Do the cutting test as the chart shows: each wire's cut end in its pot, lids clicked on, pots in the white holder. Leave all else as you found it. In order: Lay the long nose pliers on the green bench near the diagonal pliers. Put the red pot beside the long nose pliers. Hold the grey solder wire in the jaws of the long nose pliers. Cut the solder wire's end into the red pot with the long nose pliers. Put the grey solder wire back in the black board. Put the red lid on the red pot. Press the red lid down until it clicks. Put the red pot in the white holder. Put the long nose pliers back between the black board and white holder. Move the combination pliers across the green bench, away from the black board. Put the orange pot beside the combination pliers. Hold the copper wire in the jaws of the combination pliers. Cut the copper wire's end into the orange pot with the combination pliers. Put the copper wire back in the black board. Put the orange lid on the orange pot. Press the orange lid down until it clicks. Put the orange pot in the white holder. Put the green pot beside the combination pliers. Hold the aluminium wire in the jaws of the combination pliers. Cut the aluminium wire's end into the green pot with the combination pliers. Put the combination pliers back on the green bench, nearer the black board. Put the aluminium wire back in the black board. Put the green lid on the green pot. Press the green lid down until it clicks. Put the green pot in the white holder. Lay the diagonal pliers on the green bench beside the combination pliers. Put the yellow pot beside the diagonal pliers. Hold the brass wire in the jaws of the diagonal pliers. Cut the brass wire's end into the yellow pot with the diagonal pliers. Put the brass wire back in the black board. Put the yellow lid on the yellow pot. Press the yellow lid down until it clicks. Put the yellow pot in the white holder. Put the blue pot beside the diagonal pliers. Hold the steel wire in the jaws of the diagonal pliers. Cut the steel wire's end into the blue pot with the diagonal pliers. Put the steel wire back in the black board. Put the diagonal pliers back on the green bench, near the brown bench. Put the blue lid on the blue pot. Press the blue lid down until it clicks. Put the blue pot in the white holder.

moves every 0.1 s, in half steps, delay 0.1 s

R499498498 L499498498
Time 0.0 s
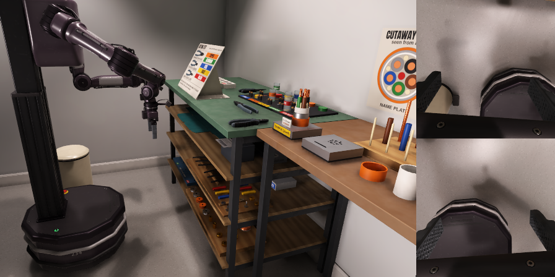C521 R432627592500600500534500406110e421531524 L407627691500600500534500406110e325571652

R497496500 L499496498
R498488501e500490503 L497488500e504488502
R500478500e501478504 L498478501e504476502
R497468500e500468503 L499468498e504466502
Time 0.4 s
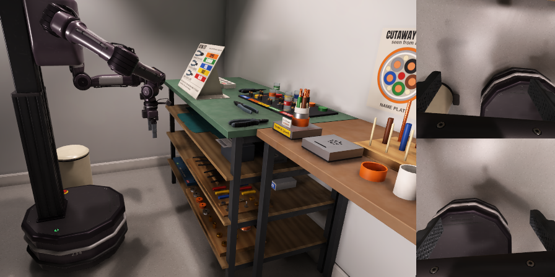C521 R432625592500600500534500406110e421530524 L407625691500600500534500406110e325570652

R497460500e500462503 L499460498e504460502
R499450498e501456502 L497452500e504458502
R499446498e503456500 L497448500e504458502
R497450500e501458502 L499450498e504458502
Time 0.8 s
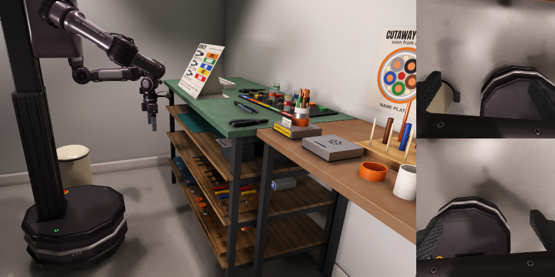C521 R432615592500600500534500406110e421521523 L407615691500600500534500406110e325562651

R497456500e501458504 L500456500e504458502
R499460498e501460504 L498458501e504458502
R500458500e501460504 L497458500e503458503
R498460501e501460504 L499460498e503458503
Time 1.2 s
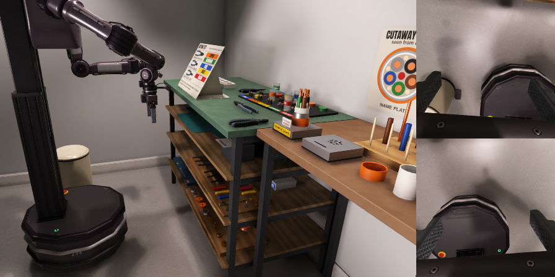C521 R432605592500600500534500406110e421512523 L407605691500600500534500406110e325553651

R497458500e501460504 L497458500e504458502
R499458498e501460502 L497456500e504458502
R499460498e500460503 L499460498e504458502
R497460500e500460503 L499460498e504458502
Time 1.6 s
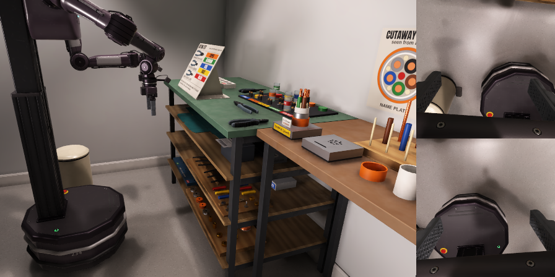C521 R432596592500600500534500406110e421503523 L407596691500600500534500406110e325544651

R497458500e501460504 L498458501e504458502
R497458500e501458504 L498458501e504458502
R497456500e501458502 L499456498e504458502
R499456498e501460502 L499456498e504458502
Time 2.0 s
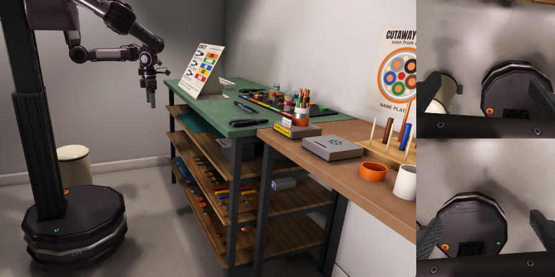C521 R432587592500600500534500406110e421493523 L407587691500600500534500406110e325534651

R499458498e500460503 L497458500e504458502
R499460498e501460504 L497460500e504458502
R498458501e501460504 L497458500e504458502
R498460501e501460504 L497462500e504458502
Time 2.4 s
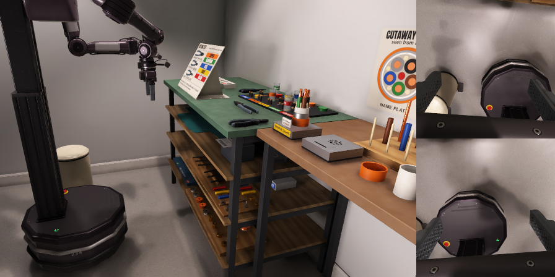C521 R432578592500600500534500406110e421484523 L407578691500600500534500406110e325525651

R497468500e500462506 L499470498e505458503
R496480498e500474506 L499480498e505470503
R497490500 Le505488503
L498496501
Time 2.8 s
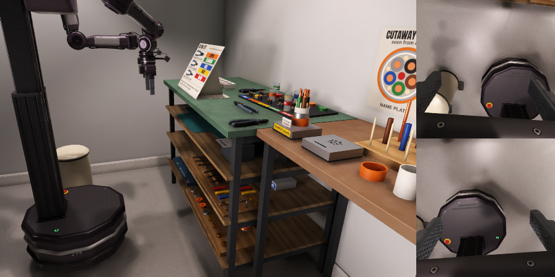C521 R431572592500600500534500406110e421476524 L407573691500600500534500406110e325517651

hold
hold
R499498498
hold
L499496498502500499500
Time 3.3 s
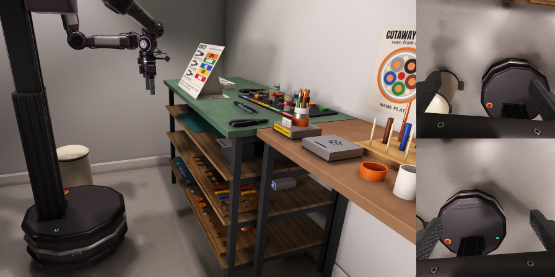C521 R432572592500600500534500406110e421476524 L407572691500600500534500406110e325517651

L508492501503502497500
L524488503508504493500
L539482506509506489500
L553472507514508485500
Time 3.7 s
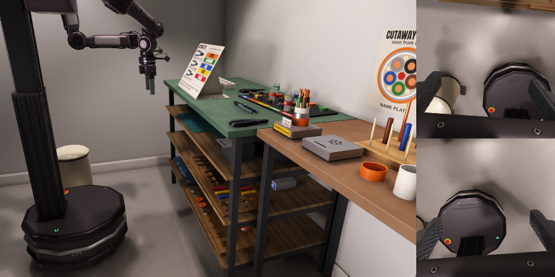C521 R432572592500600500534500406110e421476524 L411571691503600504532503405110e326517653

L565464505518510482500
L575460501520512477500
L584454494520516475500
L589450484521520472500e524486546
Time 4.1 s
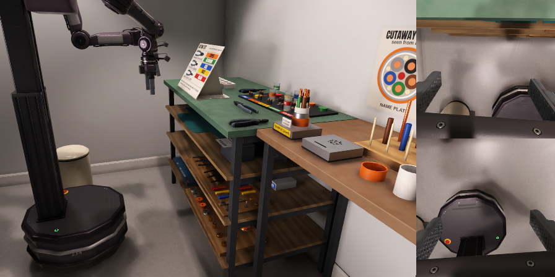C521 R432572592500600500534500406110e421476524 L427563692519597517525512404110e328516659

L591446474518522469500e524484553
L589446463515524469500e526480554
L585448448514528467500e526476554
L583444431511532467500e530472556
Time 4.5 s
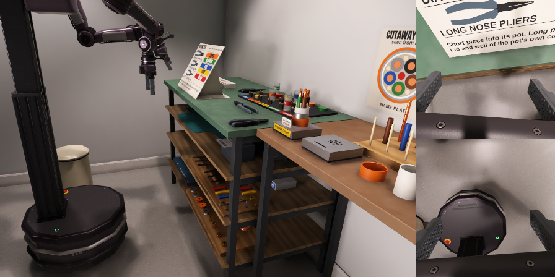C521 R432572592500600500534500406110e421476524 L448552686543587524512521403110e333512670

L582436414505536466500e541466557
L580422397501540467500e551456553
L571414386498542470500e559448550
L553418383495542475500e562444547
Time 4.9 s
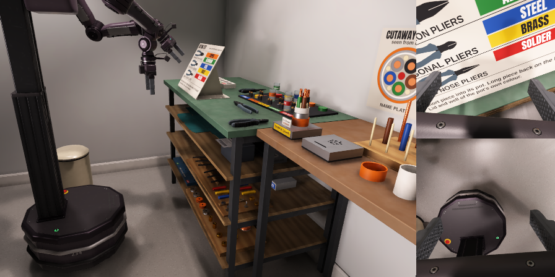C521 R432572592500600500534500406110e421476524 L466537666568572512491525404110e340505683

L531432389493542482500e559438544
L510448401492540491500e555432542
L489466420494538500500e548426540
L472484440497534508500e543422537
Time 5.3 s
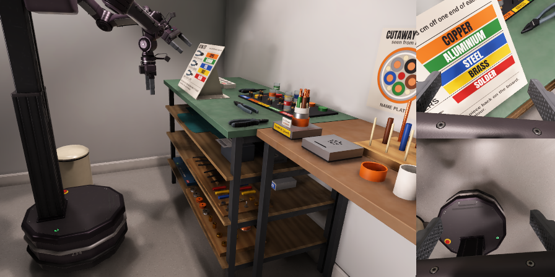C521 R432572592500600500534500406110e421476524 L472524643575564487465523409110e352491693

L465494462496528517500e540420534
L462498483495520522500e536422527
L463496503498510525500e534418521
L465492517499502527500e530416516
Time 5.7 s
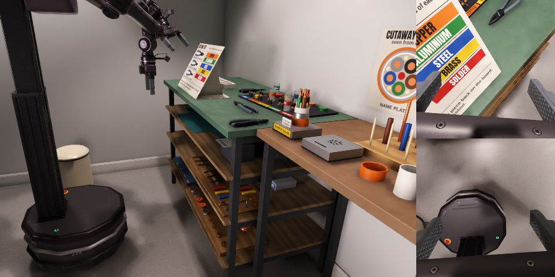C521 R432572592500600500534500406110e421476524 L465523636563573472446514417110e360475701

L465490533501496528500e526420512
L463488545502492530500e521424509
L463484555503486531500e515428505
L464482563505482530500e513426502
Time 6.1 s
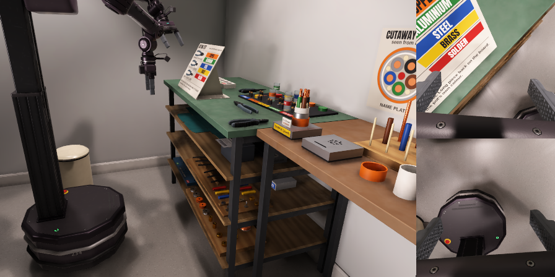C521 R432572592500600500534500406110e421476524 L457521644547585475448503414110e364457705

L464480565507478526500e505434503
L462476567508476525500e503442503
Re501500504 L463474564507474523500e502444499
L466474561506474519500e499450498
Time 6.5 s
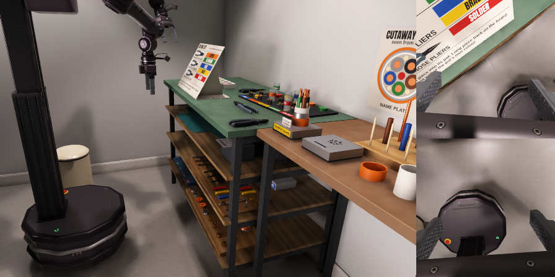C521 R432572592500600500534500406110e421476524 L450517659532594486464498407110e365442707

L469474556506476516500e497454497
L471474549506478516500e502462493
L474476541506480513500e500470494
L479480531503482510500e499474496
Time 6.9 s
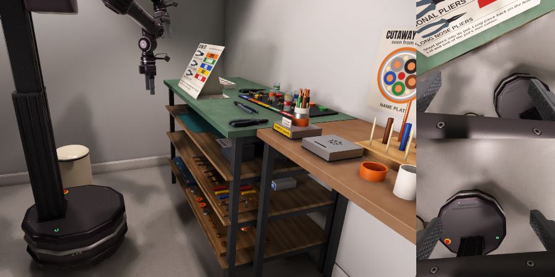C521 R432572592500600500534500406110e421476524 L443511671522598495482499402110e363432707

L482486526502486506500e497480497
L487488516501492504500
L491492508503496503500
L496496501501498502500
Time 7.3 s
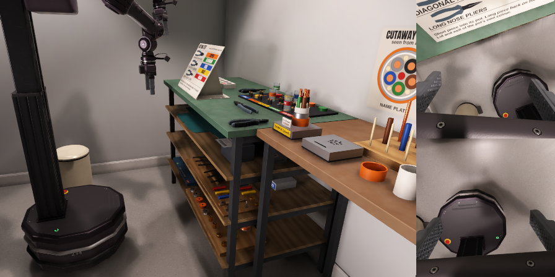C521 R432572592500600500534500406110e421476524 L440508676518598498491500400110e361427707

hold
hold
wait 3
L496498498
L493498498
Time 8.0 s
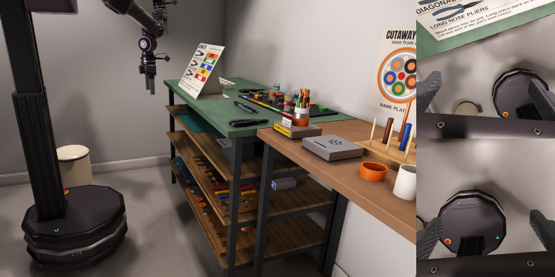C521 R432572592500600500534500406110e421476524 L440508676517599498492500400110e362427707

hold
hold
R499496498500498497500
R502484499505492488500 L499498498
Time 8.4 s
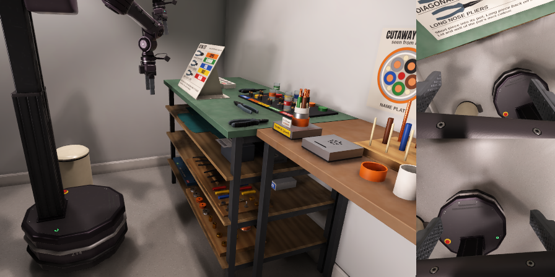C521 R432572592500600500535500406110e421476524 L440508676517599498492500400110e361427707

R507470499510486478500
R507458496512482474500
R506450498512482471500
R506444498515482471500
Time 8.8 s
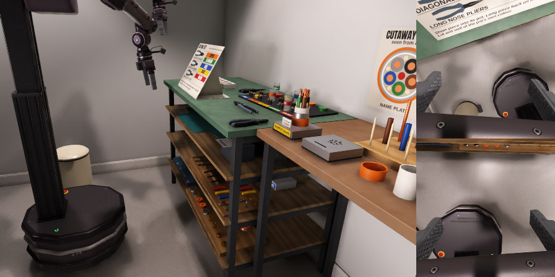C521 R433565592516598508545500411110e420473516 L440508676517599498492500400110e361427707

R507440499515482474500
R507440499515482474500
R506442500518480474500e475464440
R506446500519480476500
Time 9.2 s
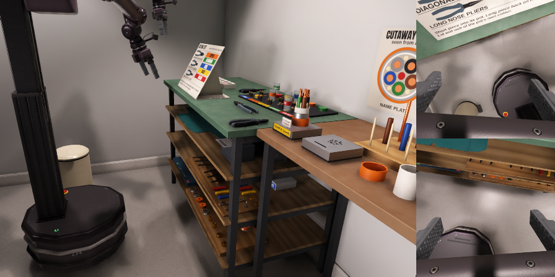C521 R435552592533591523557500418110e416468504 L440508676517599498492500400110e362427707

R504448502520482477500
R503456503520482477500
R503466503519482479500
R501480502512488487500
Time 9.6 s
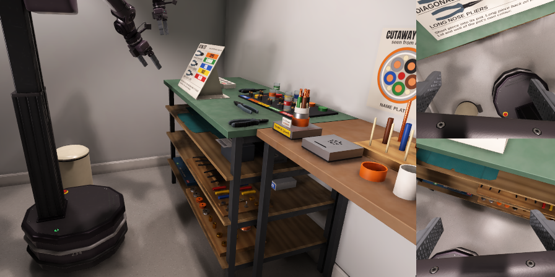C521 R436542592544580541568500427110e407461490 L440508676517599498492500400110e362427707

R501490502505496493500
hold
R497500503
hold
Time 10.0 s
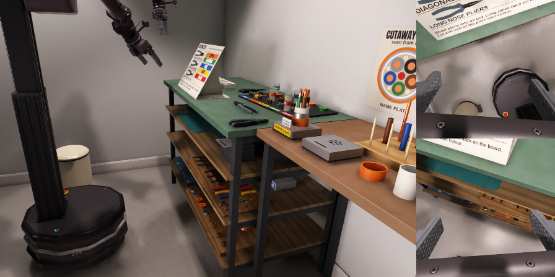C521 R437540592546577545571500429110e404459487 L440508676517599499492500400110e362427707

B503497500
B509492500
B516486499
B523480499
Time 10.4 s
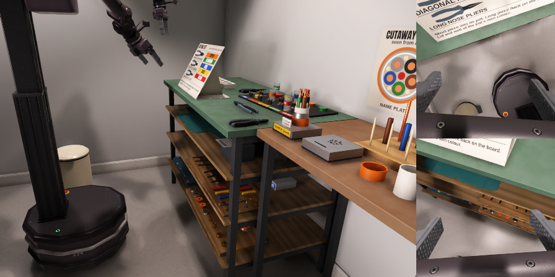C521 R439540592546576545570499429110e406459486 L442508675518598498492500400110e364427706

B529475499
B534470498
B538467498
B541464498
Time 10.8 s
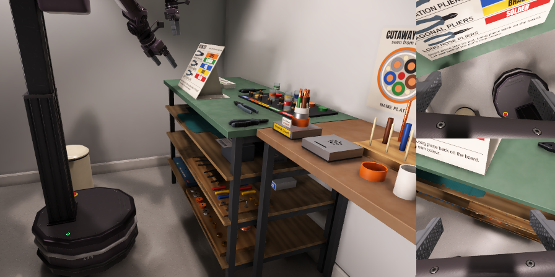C521 R457540584546577545570500429110e421459480 L460509668517599498491500400110e380427700

B544461498
B546459498
L499498498 B547458498
B548458498
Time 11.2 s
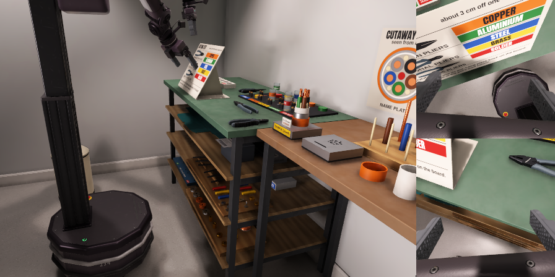C521 R481540574546577545570500428110e444459470 L485508657517599498491500400110e404427691

B547459498
B546460498
B543463498
B539466498
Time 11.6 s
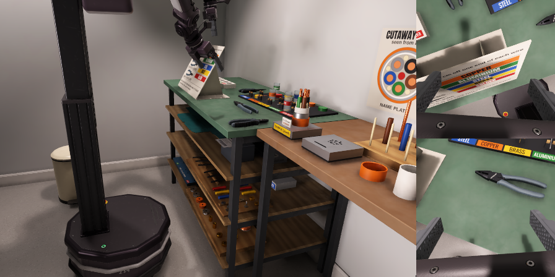C521 R507540562546577544569500428110e469459459 L512508646517599498490500401110e431427680

B535469499
B531473499
B525478499
B519483499
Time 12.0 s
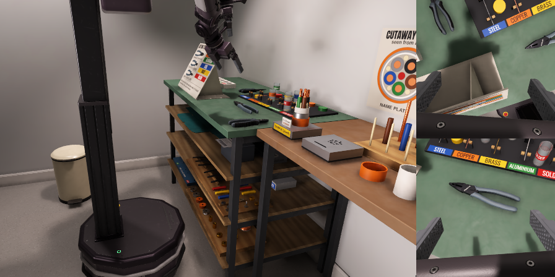C521 R526540554547577544569500428110e489459450 L531508638517599498489500401110e451427672

B513488499
B507494500
hold
hold
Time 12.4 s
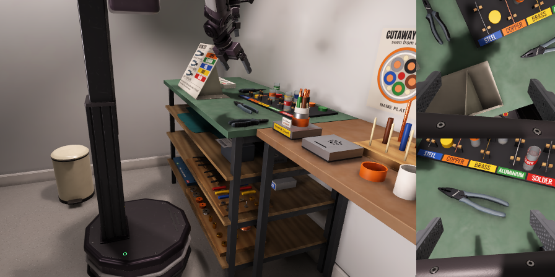C521 R532540551547577544569500427110e496459447 L537508635517599498489500401110e458427669

hold
hold
hold
hold
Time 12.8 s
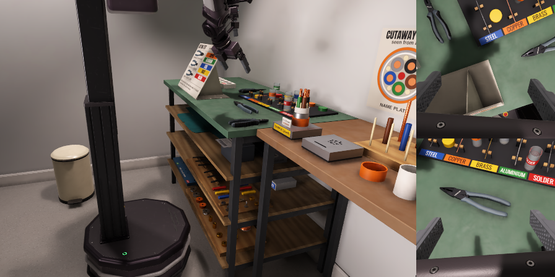C521 R531540552547577544569500428110e496459447 L536508636517598498489500401110e459427669

hold
hold
hold
hold
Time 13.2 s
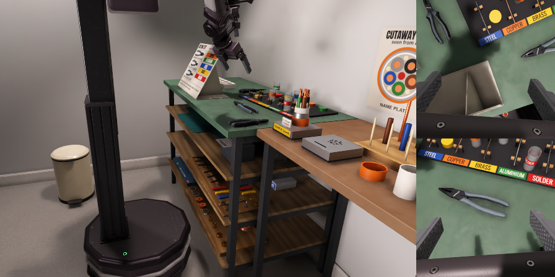C521 R531540552547577544569500427110e496459447 L536508635517599498489500401110e459427668

B500501497
B500502489
B500504478
B500506467
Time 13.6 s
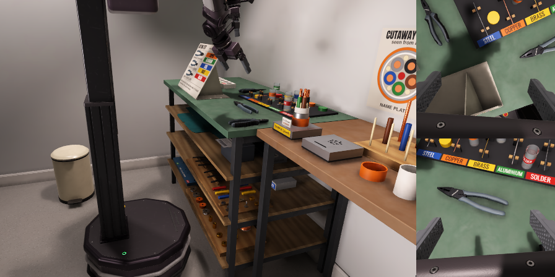C521 R531540550548577543567500426110e495459446 L538508633517599498487500401110e460427668

B500507457
R497498500 B501509448
B501511440
B501512433
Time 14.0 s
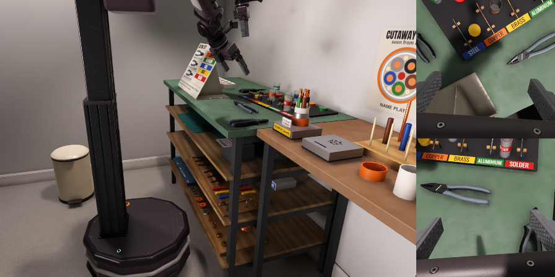C521 R529540537553577536556500417110e480459440 L547508618517599495473500404110e474427665

B500512429
B501513426
B501513423
B501513422
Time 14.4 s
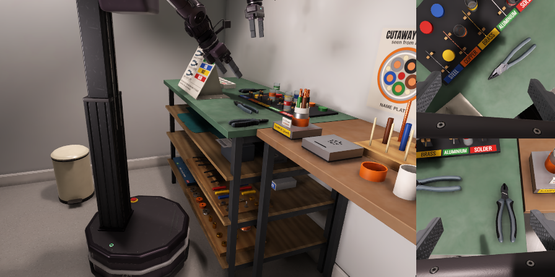C521 R522540518560577523536500407110e453459434 L558508593515599492452500412110e496427655

B501513424
B501513427
B501512432
B500511438
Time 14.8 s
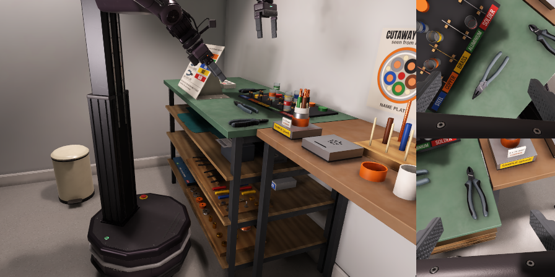C521 R510540499564577509514500401110e423459434 L562508564513599489433500425110e517427639

B500510445
B500508453
B501507462
B500505473
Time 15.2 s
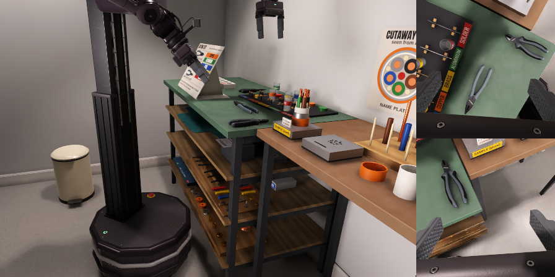C521 R499540489564577498498500400110e402459439 L561508545511599487422500437110e529427624

B500503483
hold
hold
R493500501500500503500 L498500507500498500460 B500500500
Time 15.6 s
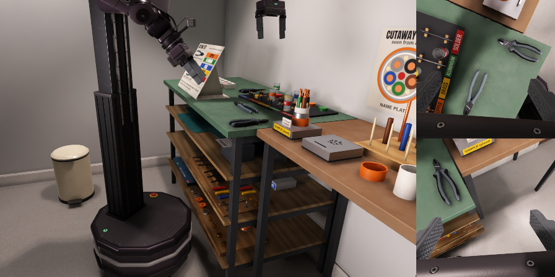C521 R496540486564577496493500400110e395459441 L561508539510599486420500440110e533427619

R465508499500498513500 L496508530501488502460e498494513
R435518498501498523500 L497520558501478502460e495492534
R411524498501498528500 L497528582501474502500
R395526498502496530500 L494532595503474503460
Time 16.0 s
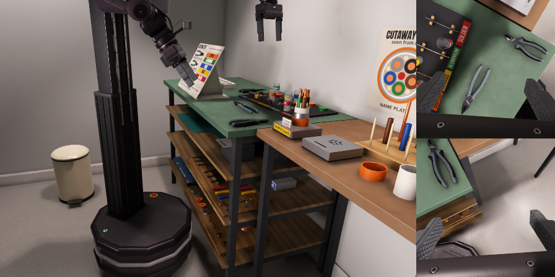C521 R486543486555584497494500400110e392457441 L561511547511599488427500432093e532426623

R391528496502496533500 L495534602503474503500
R391530496501496531500 L495536599503474503500
R393530495501496531500 L497536598503474503500
R390530492501498531500 L498534596501474502500e474518562
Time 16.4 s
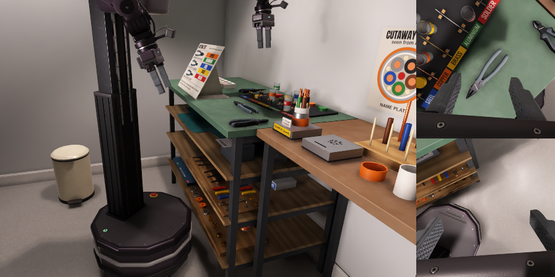C521 R463549485534594499498500400110e384453443 L560519569510599492442500419060e529431639

R391528493501498531500 L496534596503474503500e471516559
R394526494501496531500 L493534596503474503500e467516560
R408522495501496531500 L494534597503474503500e463526561
R427516495501498528500 L496534596503476503500e462530557
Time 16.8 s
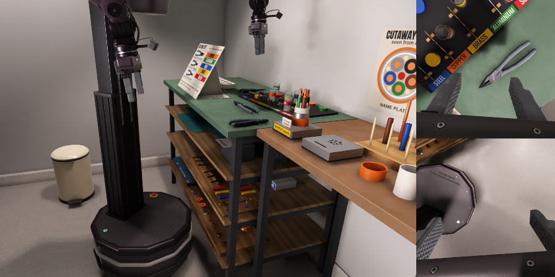C521 R439555483511599500500500400110e378450444 L559527590510599496460500409060e522435654

R461508497500498518500 L497536598503474503500e459522551
R487504500 L497536598500474503500e457516548
L496534596500474503500
L494534595501474502500
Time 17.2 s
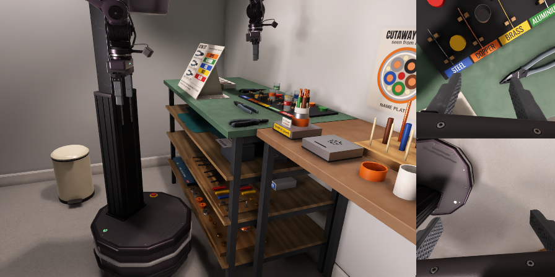C521 R432557482500600500501500400110e379451444 L559535612508600498478500402060e512440667

L493534596503474503500
L493534596501474504500
L494534595500474503500
L494534595500474503500
